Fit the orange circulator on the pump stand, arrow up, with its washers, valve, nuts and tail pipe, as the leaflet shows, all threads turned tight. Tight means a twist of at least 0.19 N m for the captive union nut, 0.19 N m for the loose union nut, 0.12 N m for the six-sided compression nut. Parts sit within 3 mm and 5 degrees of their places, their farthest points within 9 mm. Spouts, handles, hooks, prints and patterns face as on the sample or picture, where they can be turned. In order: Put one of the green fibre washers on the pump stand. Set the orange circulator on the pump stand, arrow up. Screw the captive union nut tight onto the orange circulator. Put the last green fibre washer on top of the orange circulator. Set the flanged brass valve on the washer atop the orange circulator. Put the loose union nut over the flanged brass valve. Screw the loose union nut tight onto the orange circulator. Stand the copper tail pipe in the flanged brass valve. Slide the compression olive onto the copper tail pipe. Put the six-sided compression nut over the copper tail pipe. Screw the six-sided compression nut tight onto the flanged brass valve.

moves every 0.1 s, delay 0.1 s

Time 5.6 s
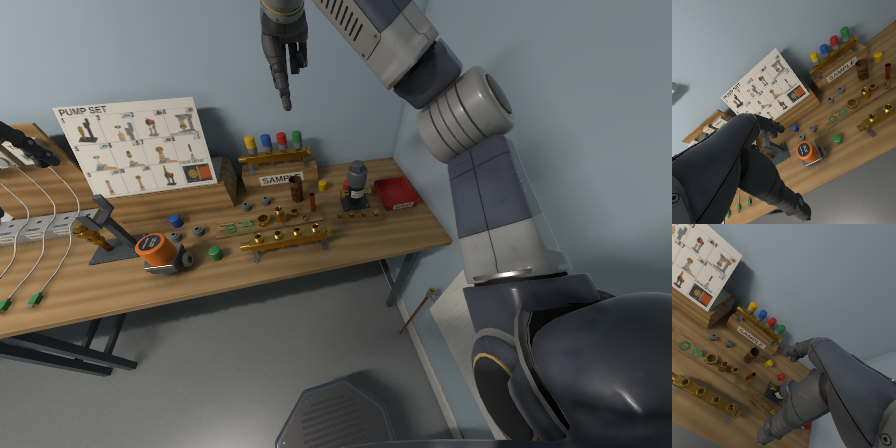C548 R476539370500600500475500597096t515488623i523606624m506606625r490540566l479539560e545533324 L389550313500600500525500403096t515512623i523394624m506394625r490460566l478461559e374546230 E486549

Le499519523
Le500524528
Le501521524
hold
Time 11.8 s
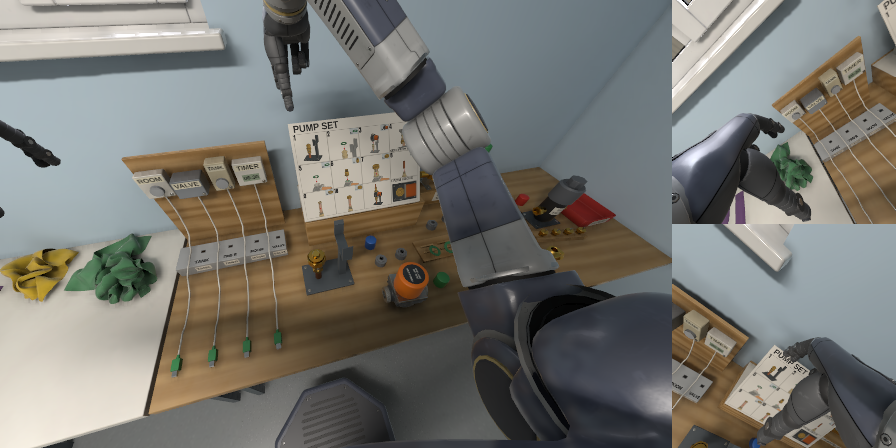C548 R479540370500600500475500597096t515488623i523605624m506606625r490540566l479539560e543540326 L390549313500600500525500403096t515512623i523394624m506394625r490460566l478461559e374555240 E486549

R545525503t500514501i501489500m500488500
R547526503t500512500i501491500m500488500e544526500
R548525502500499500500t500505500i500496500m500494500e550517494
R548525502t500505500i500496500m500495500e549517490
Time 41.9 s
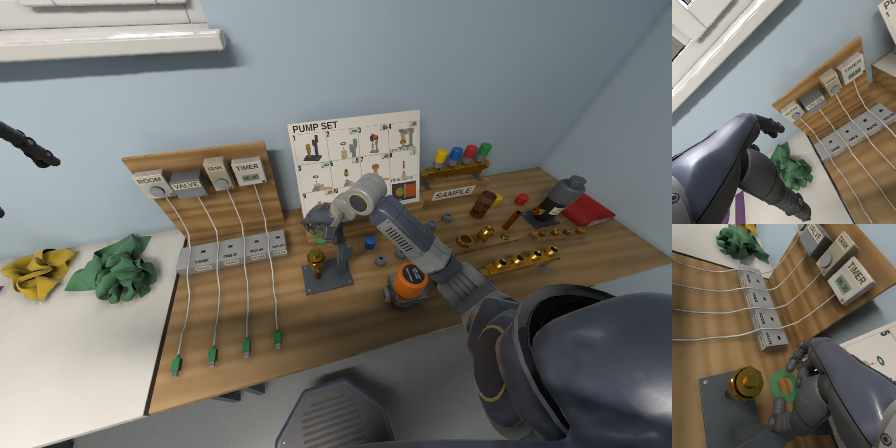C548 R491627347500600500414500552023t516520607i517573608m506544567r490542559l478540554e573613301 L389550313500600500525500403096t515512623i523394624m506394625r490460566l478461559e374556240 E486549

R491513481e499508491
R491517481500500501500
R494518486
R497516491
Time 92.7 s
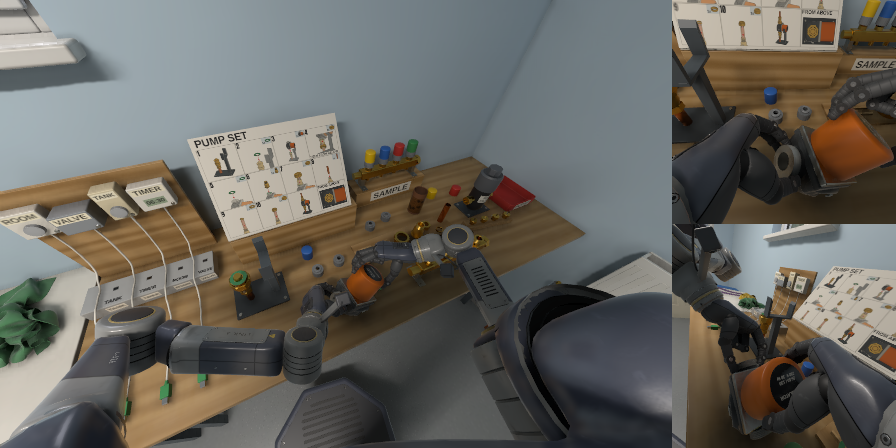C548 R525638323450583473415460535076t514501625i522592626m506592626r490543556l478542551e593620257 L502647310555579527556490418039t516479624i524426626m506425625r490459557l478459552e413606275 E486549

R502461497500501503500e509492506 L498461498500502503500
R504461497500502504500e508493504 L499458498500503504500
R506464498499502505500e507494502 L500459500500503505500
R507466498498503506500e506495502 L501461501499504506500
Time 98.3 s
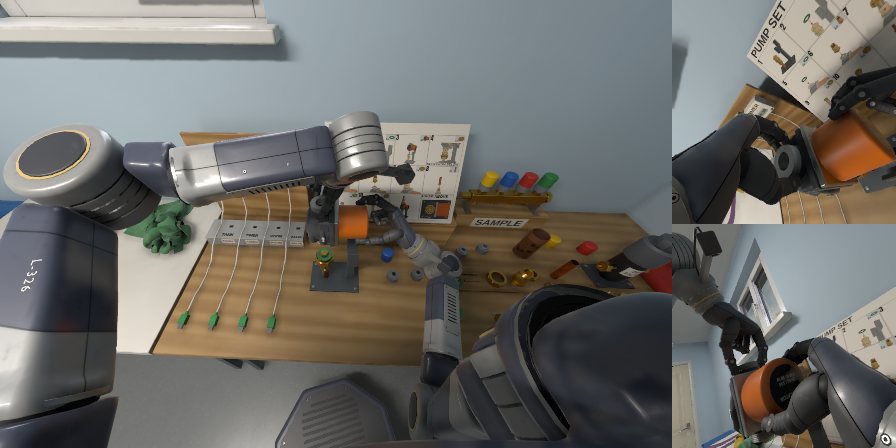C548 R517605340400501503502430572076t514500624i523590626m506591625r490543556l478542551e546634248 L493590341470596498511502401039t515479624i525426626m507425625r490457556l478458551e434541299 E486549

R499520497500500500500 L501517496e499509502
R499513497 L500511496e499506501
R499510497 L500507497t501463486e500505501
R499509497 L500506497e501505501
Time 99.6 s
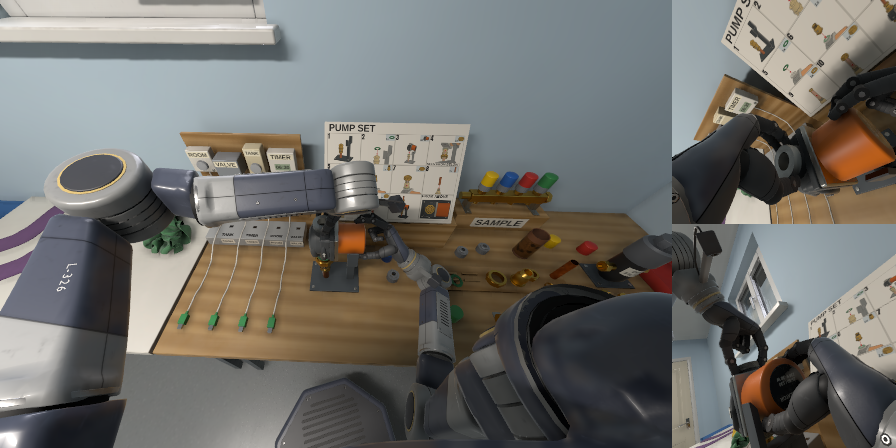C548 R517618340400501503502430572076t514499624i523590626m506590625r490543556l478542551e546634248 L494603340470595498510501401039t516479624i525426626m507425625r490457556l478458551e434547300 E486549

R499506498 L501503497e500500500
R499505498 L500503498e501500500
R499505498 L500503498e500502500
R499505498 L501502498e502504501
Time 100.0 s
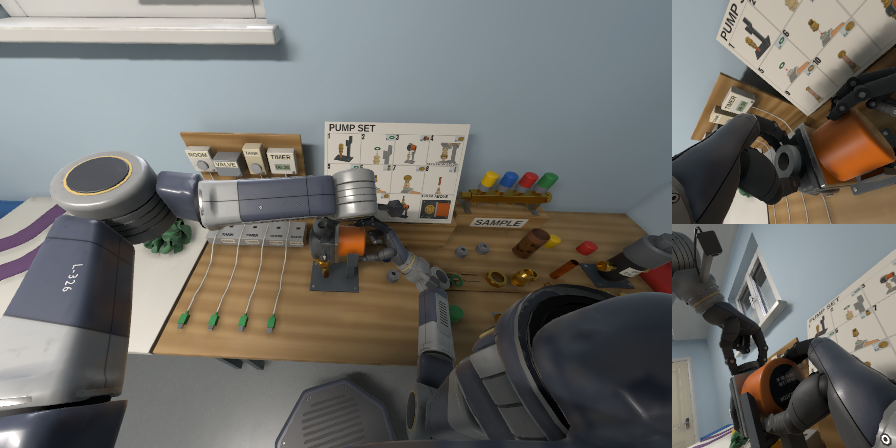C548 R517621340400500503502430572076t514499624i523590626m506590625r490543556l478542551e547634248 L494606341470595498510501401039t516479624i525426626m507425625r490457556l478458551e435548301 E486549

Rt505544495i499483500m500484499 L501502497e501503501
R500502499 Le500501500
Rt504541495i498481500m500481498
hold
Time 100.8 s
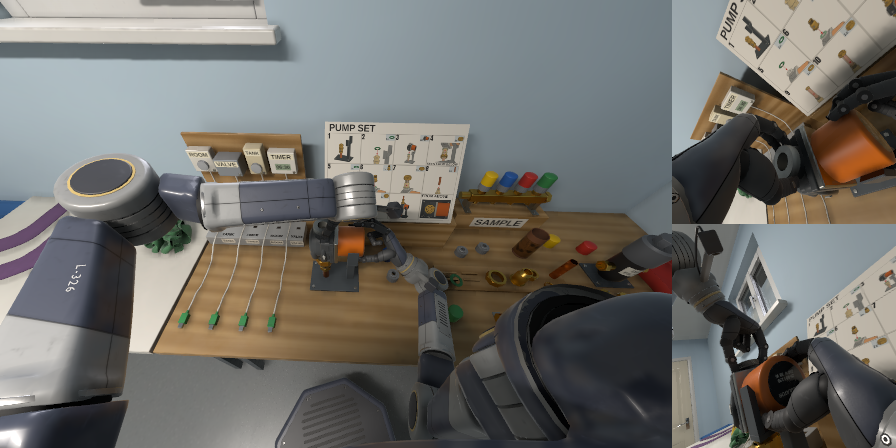C548 R517622341400500504502430571076t517503625i524594625m506594626r490543556l478542551e548634249 L494607341470596500511503401040t514480624i524425625m506425625r490457556l478458551e435548302 E486549

Rt500497500i500503500m500503500 Lt500503500i500497500m500497500
Rt500495500i500503500m500504500 Lt500504500i500496500m500497500
R500499498t498493500r500498504l500498503 L499500498t500512500i500488500m500489500r500501504l501502504
R507499498t498491499i499501500m500501500l501497505 L500496499500503501500t501512500i500484500m500487500r500501503l500501503
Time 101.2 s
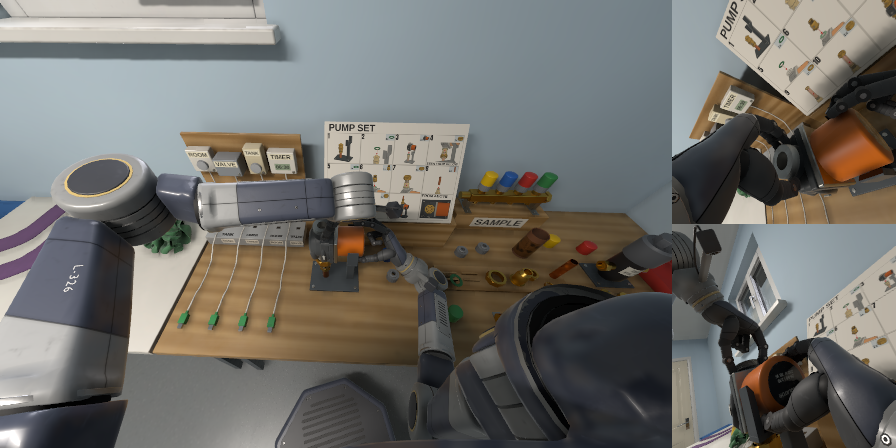C548 R517622341400500503502430571081t517502625i525597625m506597626r490543556l478542551e547634249 L494607341471596499511502401047t514483624i524422625m506421626r490457556l478458551e434548301 E486549

R515499498t498490498r500498507l500499503 L501492499499505500500t501508500i500485499m500492499r500502506l501502506
R526499499500500500500t498488497r500500504l501499505 L501488498499507498500i500498500m500500499r500501504l500501503
R535499498500499500500t498488497r500500502 L499486497500507495500i500504500m500503500l500500503
R537499498t499497499r500500502l501499504 L492492495502503490500i500506500r500500502l500500502e470499492
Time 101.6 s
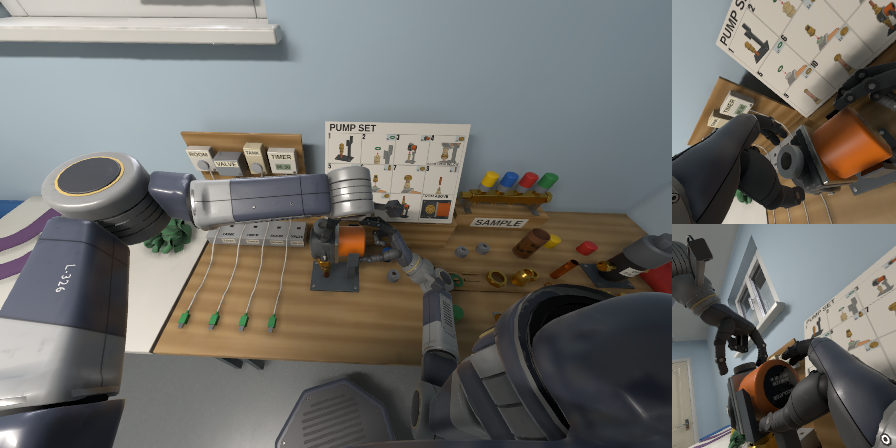C548 R523622340400500504503430571089t515495625i524599625m506598626r490541562l478540555e551634250 L494604341472596500504501400071t515494624i524407625m506410625r490459562l478461556e432547301 E486549

R534499498t500503500l500500502 L483499494503498485500r500500502e460505488
R530499498t500505501r500500502 L478503494503496483500t500499500r500500502e457512485
R524499499501499500500r500500502 L478503494503496483500r500500502l501500501e457515482
R514499499 L480503493503495482500r500500502
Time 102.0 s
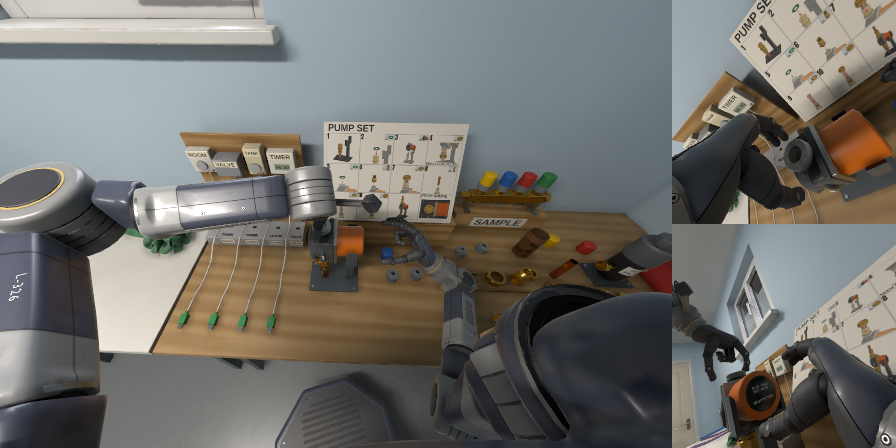C548 R538622340400500503502430571090t515494624i524599625m506598626r490541564l479539559e559633252 L489603339492600504504504400067t515494624i524412625m506412625r490459564l478461558e416549296 E486549

Rr500499501 L481503493504495483500l501500501
L480503494504495483500
L480504494503495483500
L480505493503496483500e467525466
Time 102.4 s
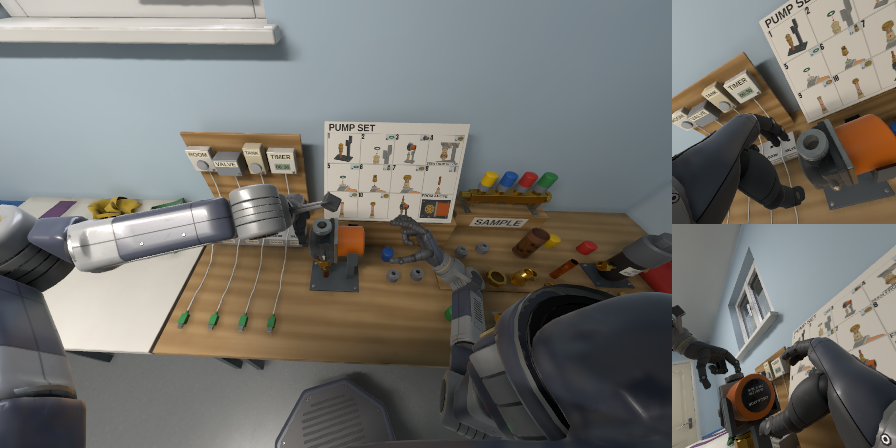C548 R542622340400500502502429571089t515495624i524599625m506598626r490540566l479539559e563633253 L480604337521597511514508401066t515494624i524413625m506412625r490459566l479461559e395561282 E486549

L480504493504496483500e469524462
L480504493504495483500
L481505493503495483500
L481505494503496483500
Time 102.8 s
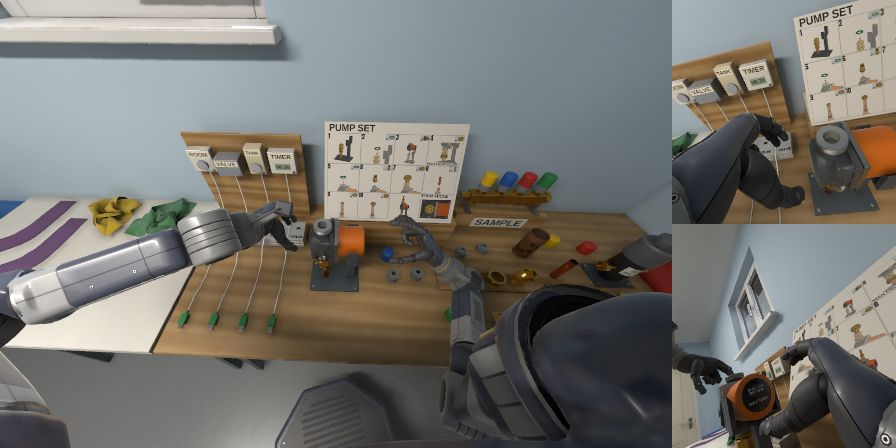C548 R542622340400500502502429571089t515495624i524599625m506598626r490540566l479539559e563633253 L473606335542589517522508403066t515494624i524413625m506412625r490459566l479461559e386570269 E486549

L481505494504496483500
L482505493504495483500e492528452
L482505493503495483500e497524454
L482505494503496483500e500523454
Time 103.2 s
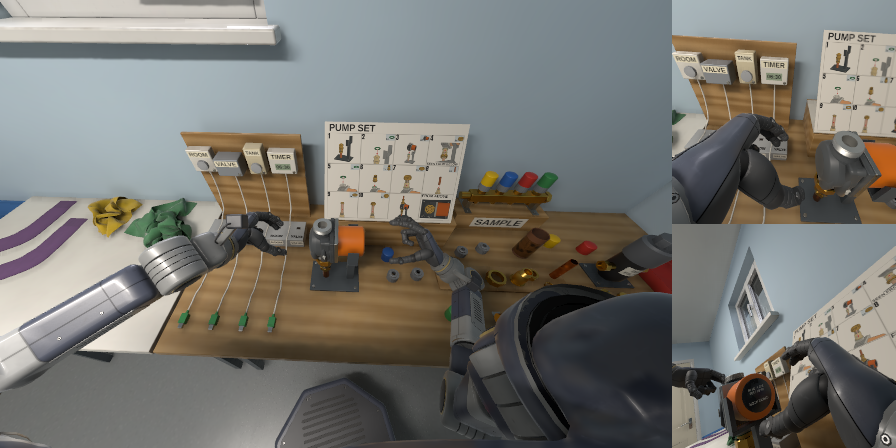C548 R542622340400500502502429571089t515495624i524599625m506598626r490540566l479539559e563633254 L466608333562574525531507405066t515494624i524413625m506412625r490459566l479461559e380584248 E486549

L483506495503496483500e503519458
L487510496503498483500e504513464
L491514498503500483500e503506474
L498519501503502483500e498496490
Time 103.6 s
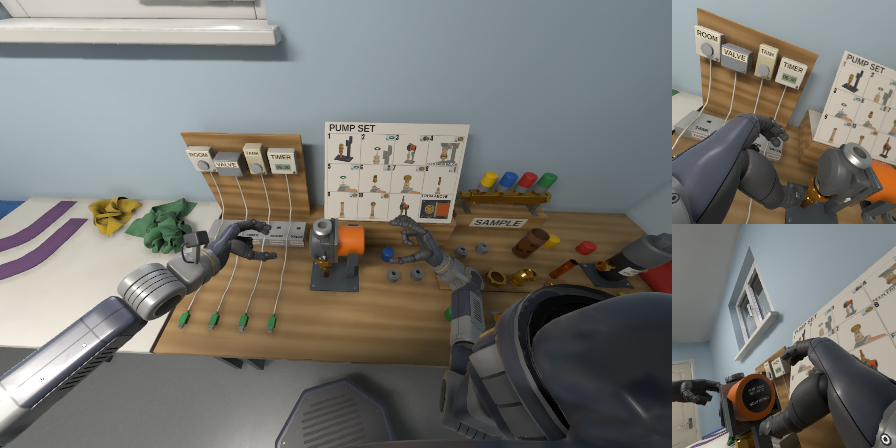C548 R542622341400500502502429571089t515495624i524599625m506598626r490540566l479539559e563633254 L459611331578554532537502407066t515494624i524413625m506412625r490459566l479461559e381593229 E486549

L504524504504504483500
L509529507504507484500
L513532510503509485500
L516533512503510486500e505485559
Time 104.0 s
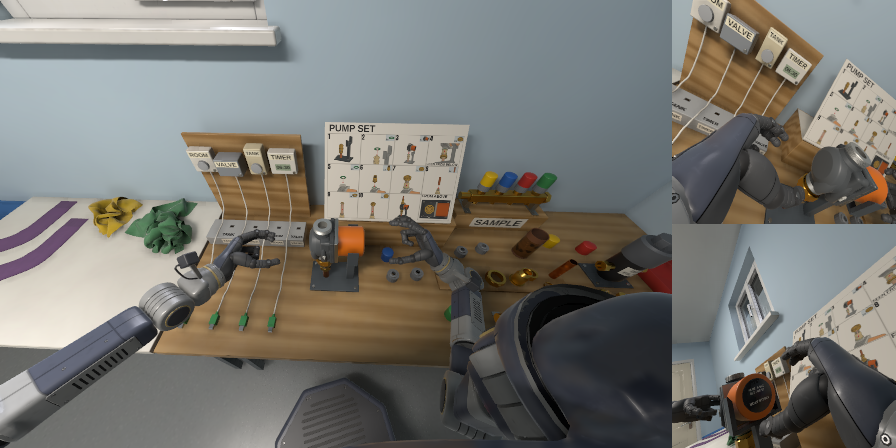C548 R542622341400500502502429571089t515495624i524599625m506598626r490540566l479539559e563633254 L462623334592529527529497404066t515494624i524413625m506412625r490459566l479461559e378583241 E486549

L520533512504511486500e517506554
L523533510504512487500e525518550
L526532510504512488500e532524545
L535525508502511490500e536524541
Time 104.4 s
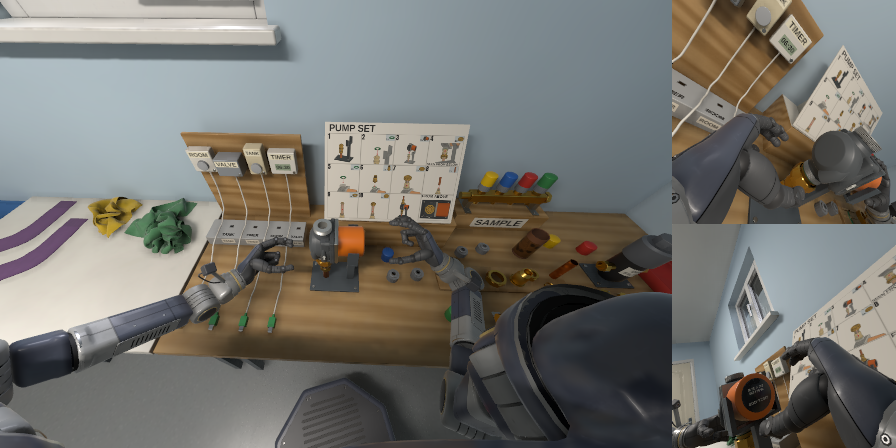C548 R542622340400500502502429571089t515495624i524599625m506598626r490540566l479539559e563633253 L470635338599510513513498401066t515494624i524413625m506412625r490459566l479461559e384585258 E486549

L544517507501511494500
L544509506501512497500
L538503504501514499500
R500499498 L522500503500515500500
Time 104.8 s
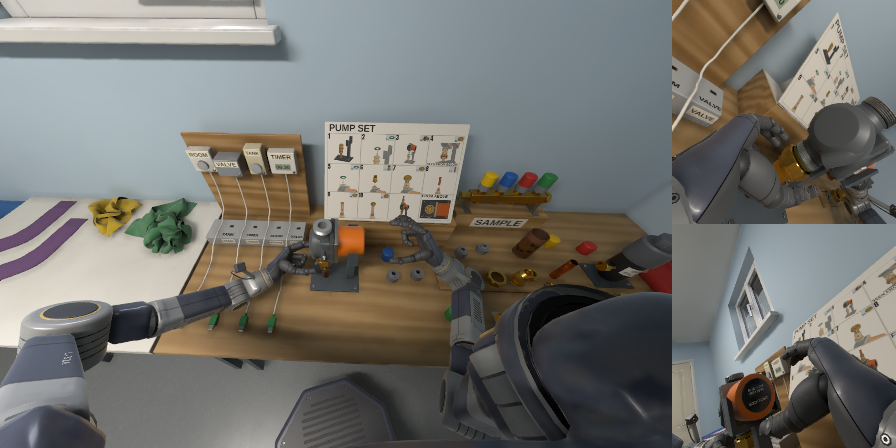C548 R542622340400500502502429571089t515495624i524599625m506598626r490540566l479539559e563633253 L489643341600499491491500400066t515494624i524413625m506412625r490459566l479461559e403594278 E486549

L507499502500515500500e521497519
L500498501500514500500e516501511
L499499500500511500500
Le507503503
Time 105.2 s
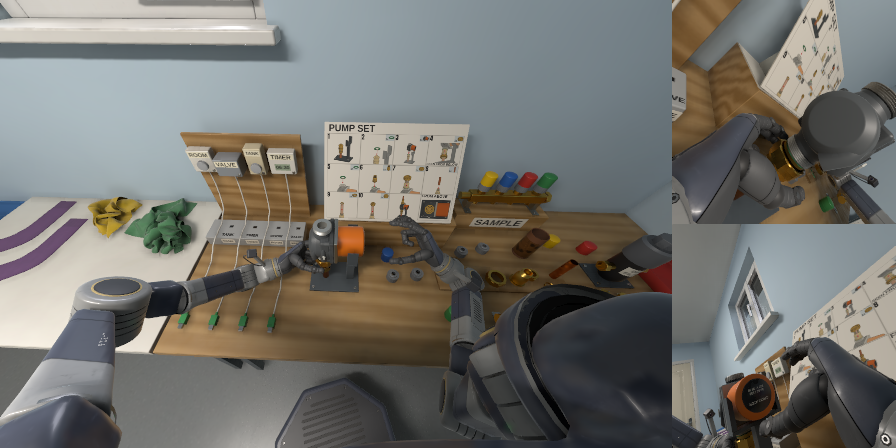C548 R542622340400500502502429571089t515495624i524599625m506598626r490540566l479539559e563633253 L493643341595499469469500405066t515494624i524413625m506413625r490459566l479461559e411593284 E486549

hold
L500499499
hold
hold
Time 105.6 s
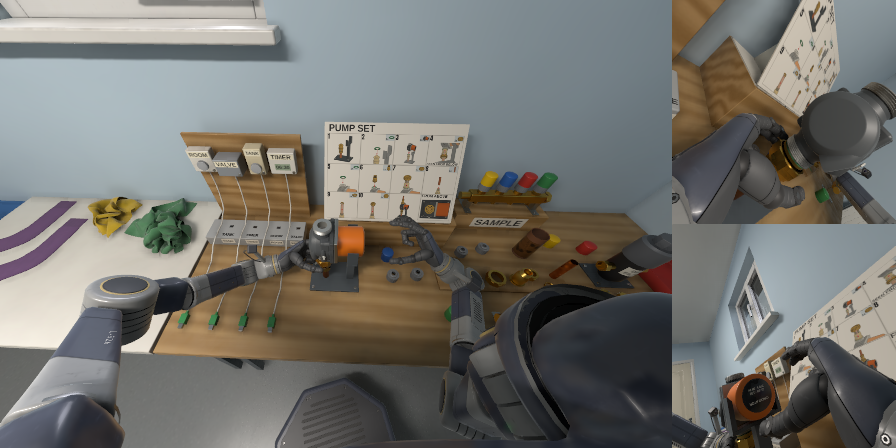C548 R542622340400500502502429571089t515495624i524599625m506598626r490540566l479539559e563633253 L493643341594499467467500406066t515494624i524413625m506413625r490459566l479461559e411594284 E486549

hold
R499500499
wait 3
Lt500494500i500506500m500505500
hold
Li500506500m500505500
Lt500496500i500501500m500505500
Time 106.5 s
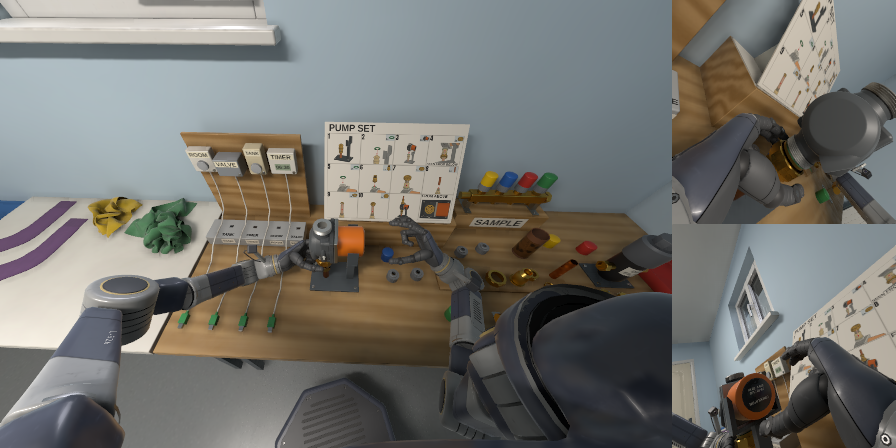C548 R541622340400500502502429571089t515495624i524599625m506598626r490540566l479539559e563633253 L493643341594499467467500406058t515490624i524417625m506416626r490459566l479461559e411594284 E486549

Lt500496500m500505500
R499499498 Lt500496500m500500499
Li499503500m500502499
Lt500487499i499508500m500507499r500500498l500500498
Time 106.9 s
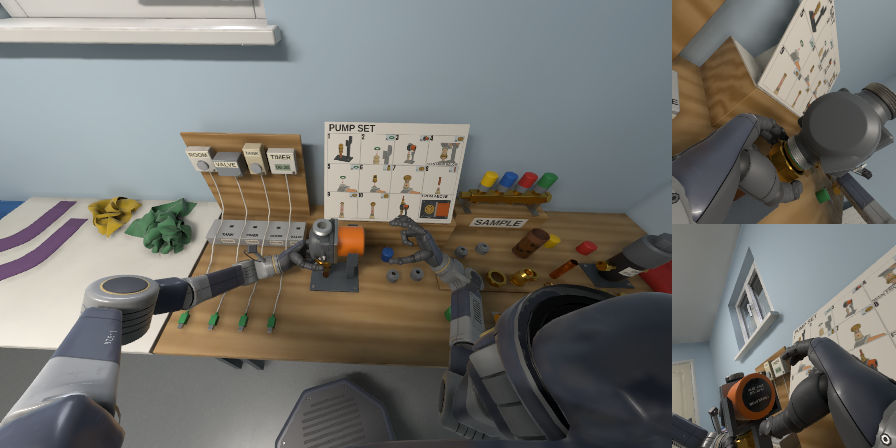C548 R541622340400500502502429571089t515495624i524599625m506598626r490540566l479539559e562633253 L493643341594499467467500406054t515486624i524417625m506418625r490459566l479461559e411594284 E486549

Lt501478496i499513499m500513497r500500497
Lt502475495i499514499m500514497l501500497
Lt502474494i499515498m500514496r500500497
Lm500514497r500500497l501499498
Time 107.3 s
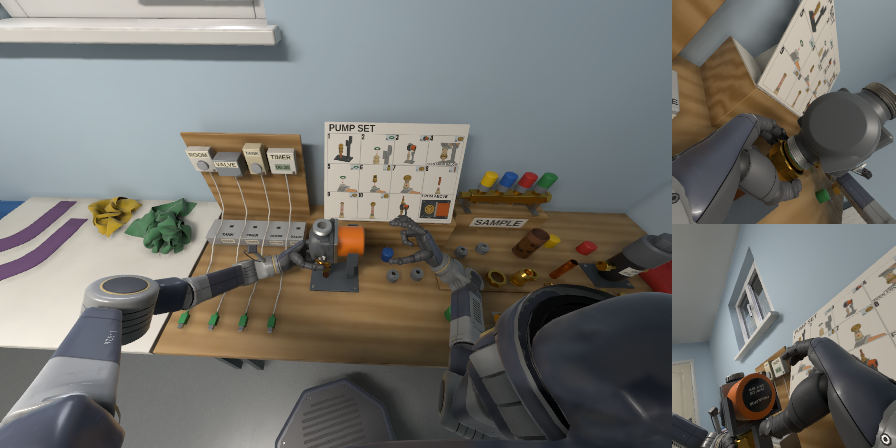C548 R541622340400500502502429571089t515495624i524599625m506598626r490540566l479539559e562633253 L493643341594499467467500406049t515484624i524419625m506421625r490460563l479461557e411593284 E486549

Ll500500498
Lr500500497l500500498
hold
Lr500499497l500499498
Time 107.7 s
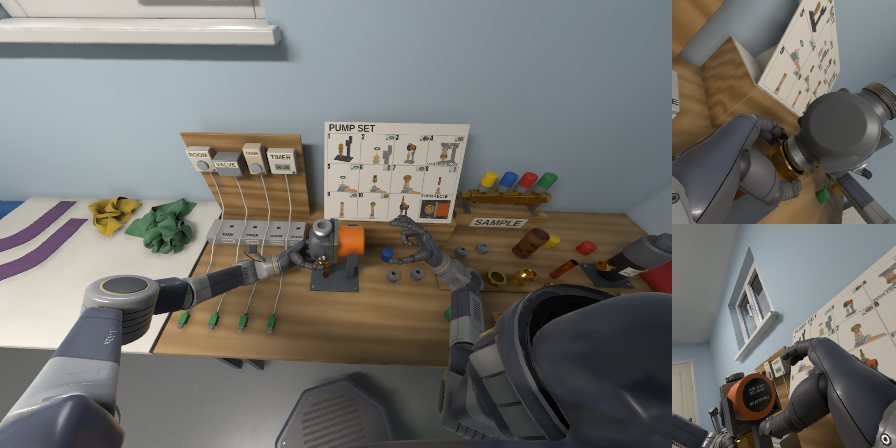C548 R541622340400500502502429571089t515495624i524599625m506598626r490540566l479539559e562633253 L493643341594499467467500406049t515484624i524419625m506421625r490460560l479460554e411594284 E486549

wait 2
Lr500499498l500499498
hold
L499499498
Lr499499499
hold
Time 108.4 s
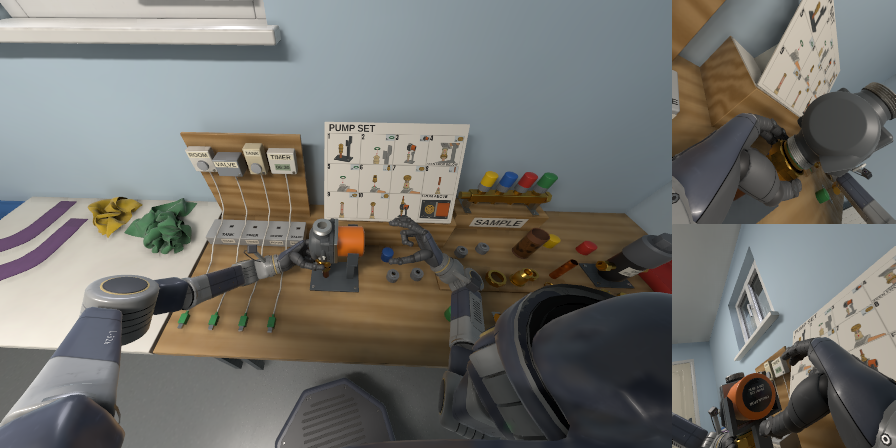C548 R541622340400500502502429571089t515495624i524599625m506598626r490540566l479539559e562633253 L493643341594499467467500406049t515484624i525419625m506421625r490458556l478458551e411593284 E486549

hold
L498496499501501501500
L498493500
L498491500
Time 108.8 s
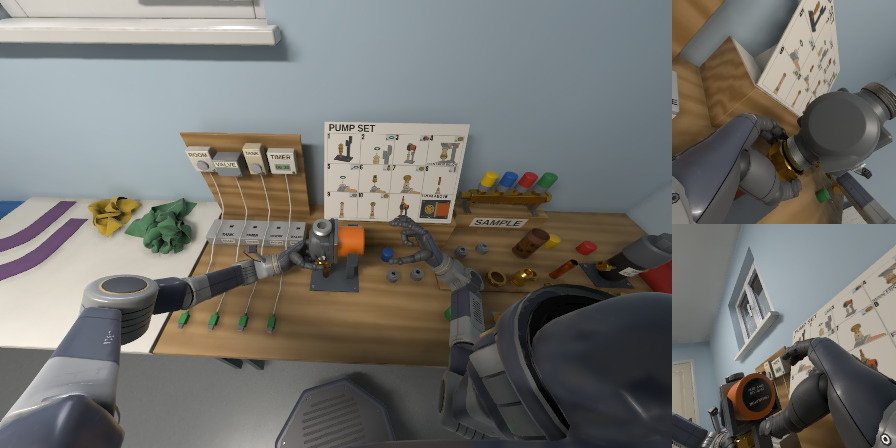C548 R541622340400500502502429571089t515495624i524599625m506598626r490540566l479539559e562633253 L492643341594500467467500406049t515484624i525419625m506421625r490458556l478458551e411593284 E486549

L498492499
L498494499
L498495500500499500500
L498496499500494500500
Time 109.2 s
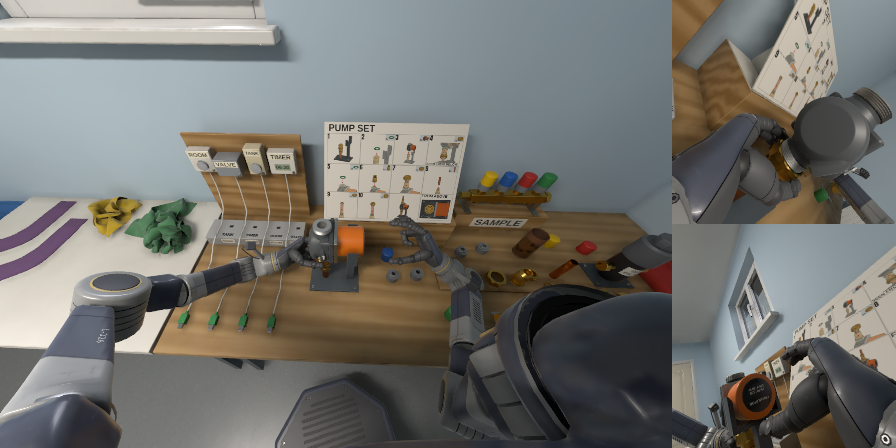C548 R541622340400500502502429571089t515495624i524599625m506598626r490540566l479539559e562633253 L492640341594500466466500406048t514484624i525419625m505421625r490458556l478458551e408591284 E486549

L498496498501487500500t505475495i497515498r500499500
L498497496501478499500
L497497494501471499500
L498498493501469500500
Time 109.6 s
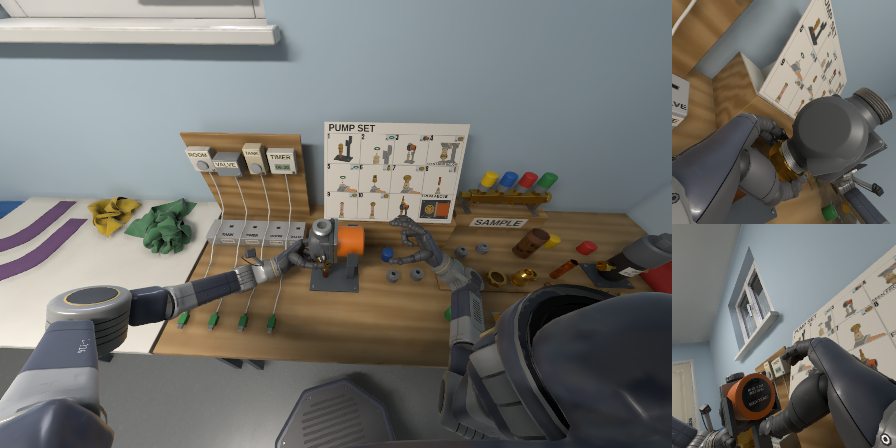C548 R541622340400500502502429571089t515495624i524599625m506598626r490540566l479539559e562633253 L493640341599501485485500401049t516485624i523419625m505422625r490457556l478458551e402594276 E486549

L498498493501468500500e509560425
L499498493501469499500e531562422
L499498493501470499500t500474494m501512497e553556424
L499498493501470500500e567544433
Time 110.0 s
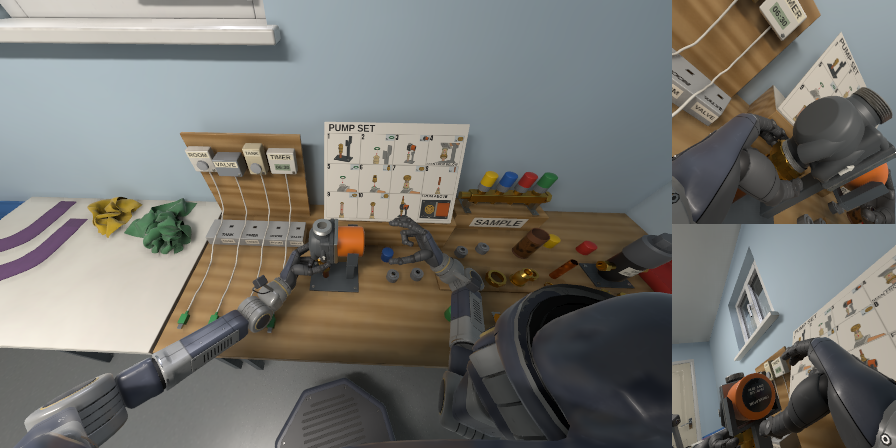C548 R541622340400500502502429571089t515495624i524599625m506598626r490540566l479539559e562633253 L493640341595501531531500405049t517484624i524419625m505422625r490457556l478458551e404618245 E486549

L500496494501470500500e566529452
L501495496501470499500e552516477
L501495496501468500500e542509496
L501497496501467500500
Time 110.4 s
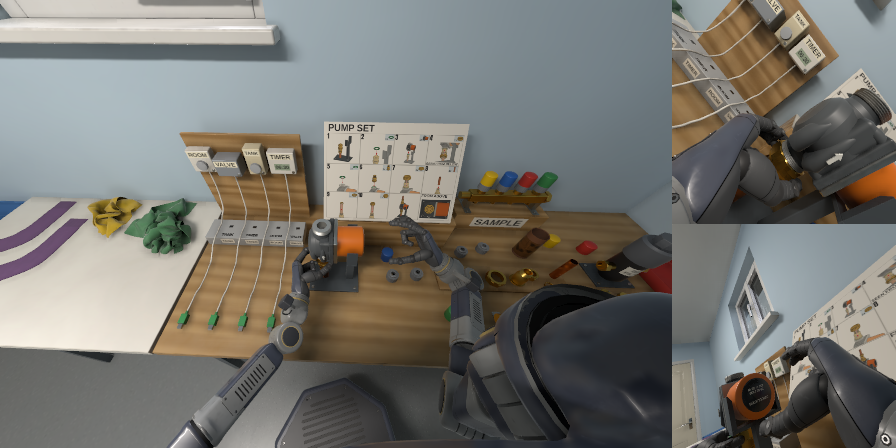C548 R541622340400500502502429571089t515495624i524599625m506598626r490540566l479539559e562633253 L492640341572500569569500428049t515484624i523419626m505421625r490457556l478458551e430632224 E486549

L502498495501467500500
L502498495501472500500e569497494
L501498496501479500500e557493496
L500498496501487500500e534494500
